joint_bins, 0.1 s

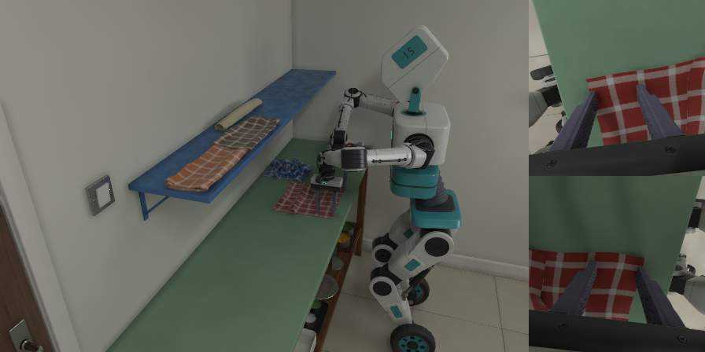R joints 101 20 -113 110 93 -69 4, 376 -49 18, 0 0 -100, -99 11 0, 58. L joints 106 44 -121 116 92 -67 -28, 400 192 17, 0 0 -100, 99 -11 0, 58. Torso joints 292. Base. Camera 207 1810 999, 25 -86 -44, -96 -26 -4

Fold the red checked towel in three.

127 128 128 128 127 128 128 116 127 128 128 128 127 129 128 116 128 128 128 128
